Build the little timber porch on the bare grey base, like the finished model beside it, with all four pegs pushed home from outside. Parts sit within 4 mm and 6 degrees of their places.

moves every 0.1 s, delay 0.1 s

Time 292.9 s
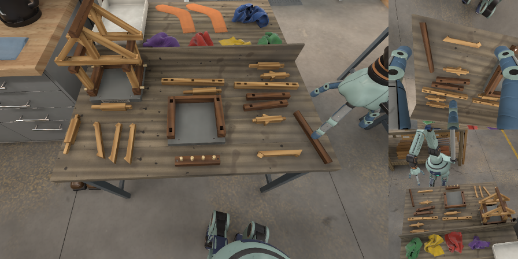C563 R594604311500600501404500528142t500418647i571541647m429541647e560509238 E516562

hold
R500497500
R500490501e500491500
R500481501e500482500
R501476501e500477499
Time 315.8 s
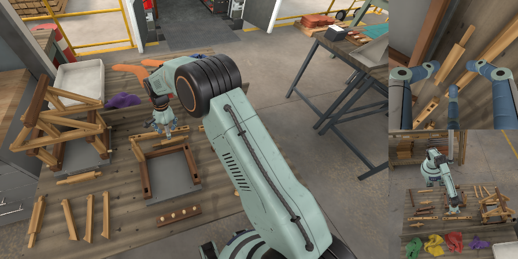C554 R469670370503599490471510595051t500466646i529517647m471517647e508560316 E483553

hold
hold
hold
R500506499i499499500m501499500
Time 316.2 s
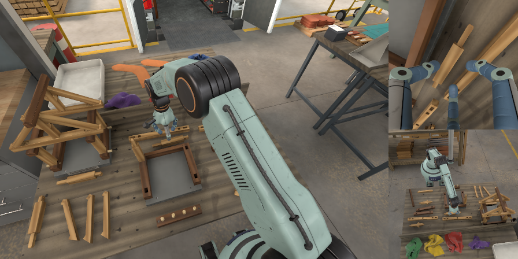C554 R469671370503599490471510595051t500466646i529517647m471517647e508561316 E483553

R501512499500500501500t500501501i500500499m500499500
R502517499i500500499m499500500
R502518498t500501500i500501500m500501500
R501516498m500501500
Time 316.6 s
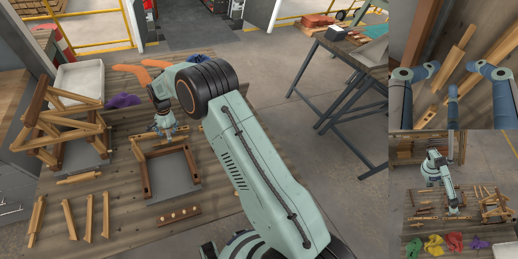C554 R470677369502599490471510595050t500467647i528516646m471516647e507564317 E483553

R500514499501500500500i500500501
R500513499
R500512499
R500506499
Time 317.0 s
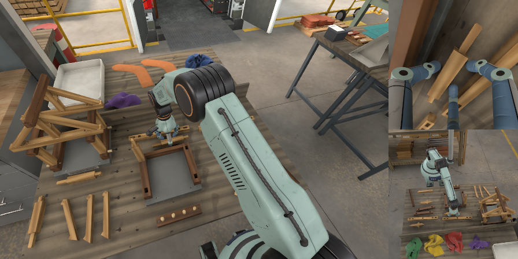C554 R470683369502600491471509595050t500467646i528517647m472517647e506567318 E483553

hold
R500500500
hold
Rt500505500i494496500m505497500
Rt500511500i489493500m510494500
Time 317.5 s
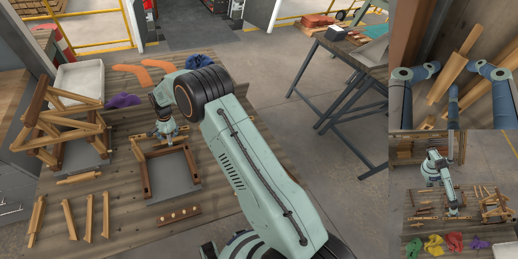C554 R470684369502600491471509595048t500468646i527516647m472516647e506567318 E483553

Rt500511500i489493499m510494500
Rt500511500i494497499m510494500
Rt500498499i499499499m505496499
Rt500503499i498497499m502497499
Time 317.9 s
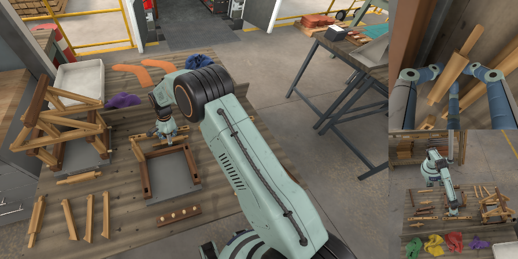C554 R470683369502600491471509595032t500474648i520513647m481513648e506567319 E483553

Rt500511496i489492495m510492495
Rt500520492i480487489m518488489
R500499500t500524489i476485485m523485485
R500492500i482485487m518486487
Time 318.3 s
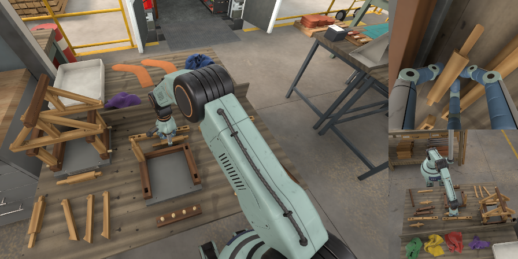C554 R470683369502600491471509595019t500475647i507511642m493511643e506567318 E483553

R501484500i488486491m511486491
R502480502i490486492
R506479506
R517481511498502502500
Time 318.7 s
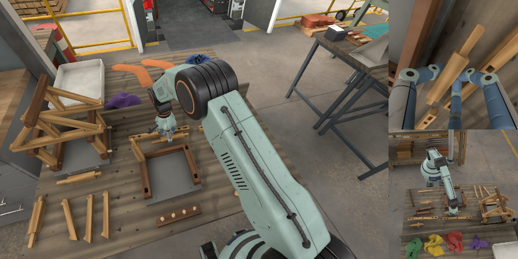C554 R471676370502600491471509595018t500475647i506511642m494511642e508562317 E483553

R530482516495505504500
R543484520492509507500
R552485523491512510500
R557487524490514513500i491485491m509486491
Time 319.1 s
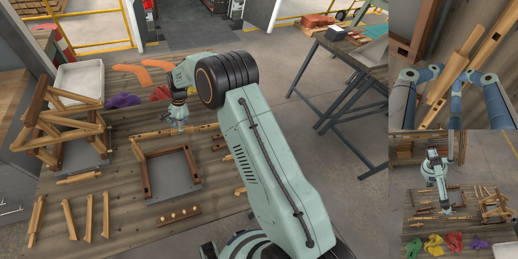C554 R489668378490598481482517597018t500475647i506511642m494511642e522560322 E483553

R558488524490516516500
R558489523492517518500
R559488523495518519500
R559488522497519520500
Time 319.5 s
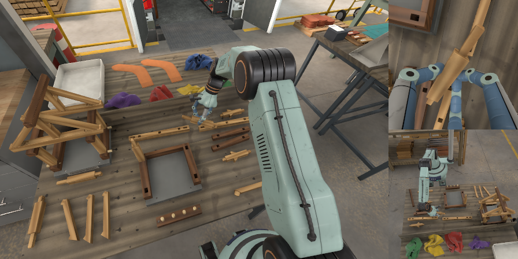C554 R513663388459588477501526597018t500475647i506511642m494511642e544563329 E483553

R559488521499520521500
R558489521502521522500i492484492m509485492
R559489521505522522500
R559489521509524521500
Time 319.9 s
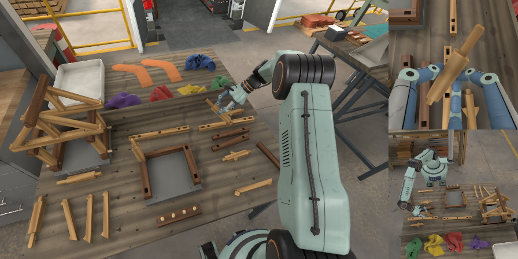C554 R539657398428569497522527594018t500475647i506511642m494511642e567567329 E483553

R557489520512525520500
R557489520514525518500
R556489520515526516500
R555490520517527513500m508484491
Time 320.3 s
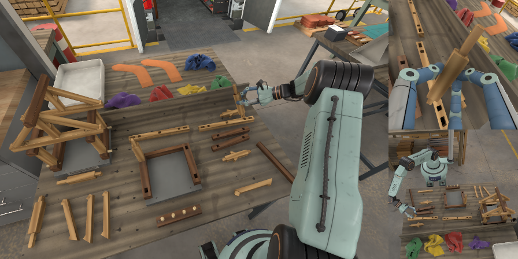C554 R564651408419544538550519585017t500475647i506511642m494511642e584569325 E483553

R554490520517527510500
R554489520517526508500
R554489521518526507500
R553490521517526505500i493483492m508484492
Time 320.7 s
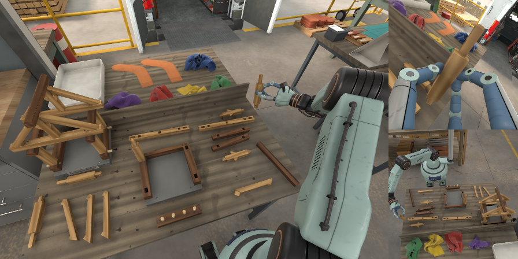C554 R589645418437518576578508562017t500475647i506511642m494511642e594572322 E483553

R550490521515525502500
R545490519512520501500
R537492516509515501500
R528494513505508500500
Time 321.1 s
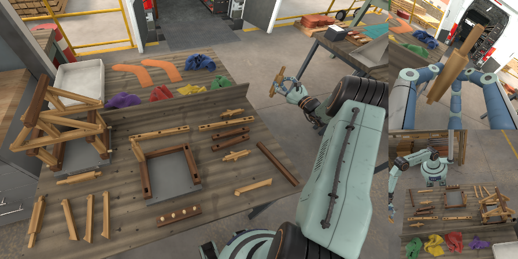C554 R611641427463501593593501537017t500474647i506510642m494510642e598577321 E483553

R518495510
R508497505500501500500
R501499502
Ri494483492m507484492
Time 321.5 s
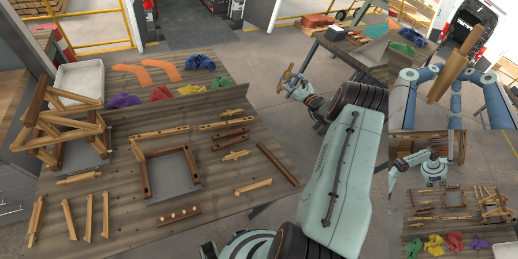C554 R616639429466500594594500534017t500474647i506510642m494510642e599580321 E483553

hold
hold
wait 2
R500500500 B499502500
B498505500
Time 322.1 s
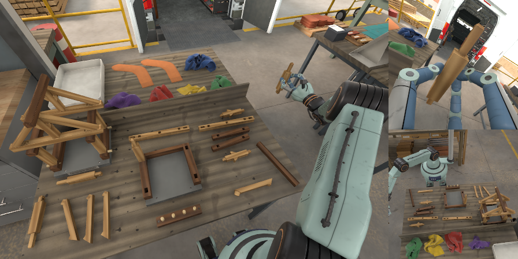C554 R616640429466500594594500534017t500474647i506510642m494510642e599580321 E483553

Rm506484493 B498508500
B497510500
B497512500
B496514500
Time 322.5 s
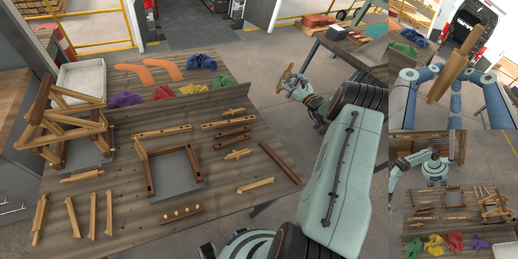C554 R616639429466500594594500534017t500474647i506510642m494510642e600580321 E483553

B495517500
Ri495483493 B495519500
B494521500
B493523500
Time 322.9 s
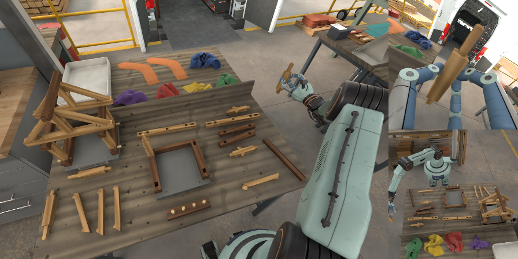C554 R616639429466500594594500534017t500474647i506510642m494510642e599580321 E483553

B493525500
B493526500
Rm505483493 B492528500
B491530500
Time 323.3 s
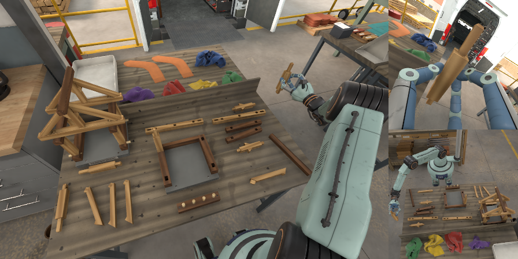C554 R616640429466500594594500534017t500474647i506510642m494510642e599580321 E483553

B491532500
B491534500
Rt500524488i496483493 B490535500
B490536500
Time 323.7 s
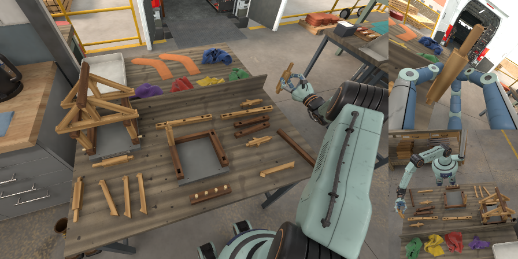C554 R616640429466500594594500534017t500474647i506510642m493510642e599580321 E483553

B490537500
B490537500
B489537500
Rm504484493 B489539500
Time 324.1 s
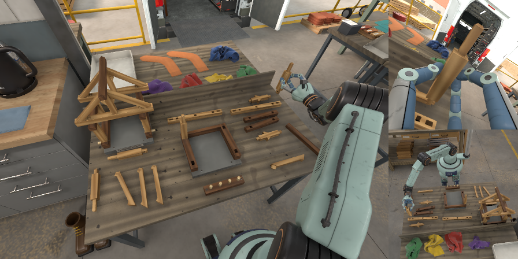C554 R616639429466500594594500534017t500474647i506510642m494510642e599580321 E483553

B489540500
B489539500
Ri497483494 B489539500
B489539500
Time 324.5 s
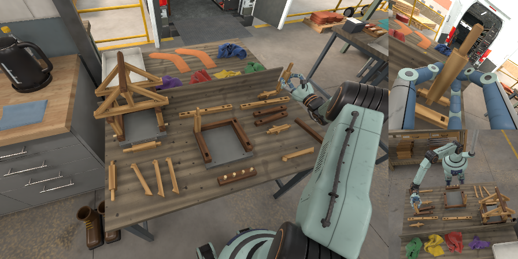C554 R616639429466500594594500534017t500474647i506510642m494510642e599580321 E483553

B489539500
Rt500524490i489488491m511488491 B489539500
B489539500
B489538500
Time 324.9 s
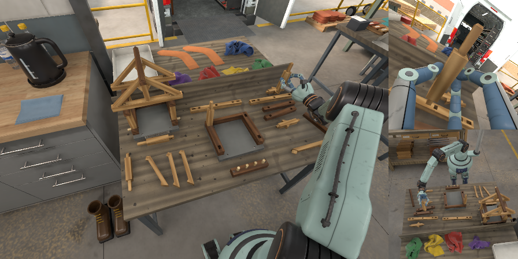C554 R616639429466500594594500534017t500474647i506510642m494510642e599580321 E483553

B489537500
B490536500
B491535500
B491533500
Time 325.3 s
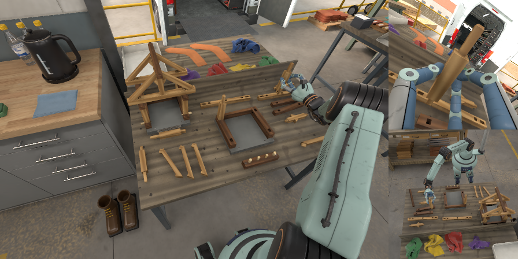C553 R616639430466500594594500534017t500474647i506511642m494511642e599580321 E483553

B491532500
B491531500
B491530500
B492528500
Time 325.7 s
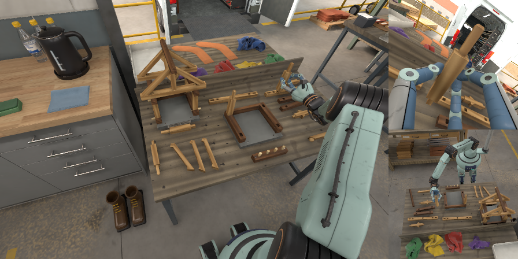C554 R616639429466500594594500534017t500474647i506511642m494511642e599580321 E483553

Ri490486491m510486491 B493526500
B494523500
B494521500
B494519500
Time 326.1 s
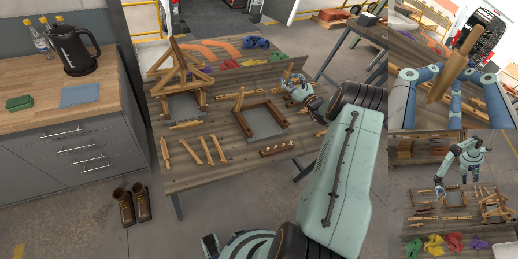C554 R616639429466500594594500534017t500474647i506511642m494510642e599580321 E483553

B495517500
B496516500
B496513500
B497510500
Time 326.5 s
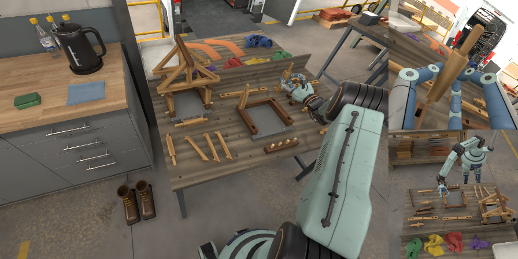C554 R616639429466500594594500534017t500474647i506511642m494510642e600580321 E483553

B498508500
B499506500
hold
hold
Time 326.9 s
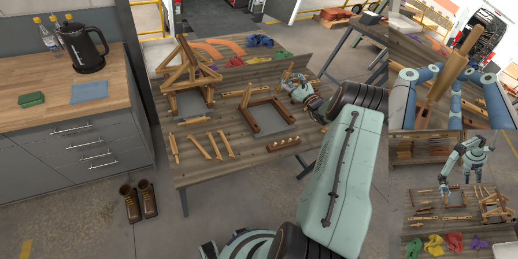C553 R616639429466500594594500534017t500474647i506511642m494510642e600580321 E483553

hold
R503503501
R504506501
R504510501
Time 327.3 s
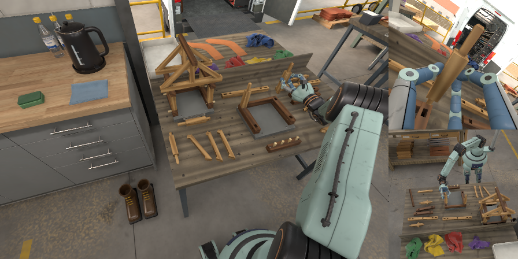C554 R617641430465500594594500535017t500474647i506511642m494510642e600581321 E483553

R502512501
R501514500501499500500
R500514500
R500508500500500500500
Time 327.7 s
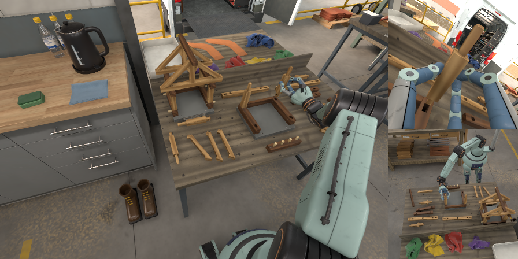C554 R618647430465499593593500535017t500474647i506511642m494510642e601588322 E483553

hold
hold
R500500500
R500501500
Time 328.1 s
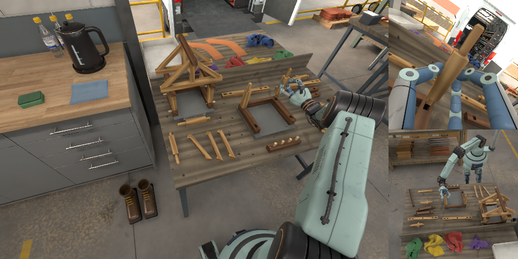C554 R618647430465499594594500535017t500474647i506511642m494510642e601588322 E483553

R500503499499498499500
R501505498499497499500
R501506498499498499500
R501505500
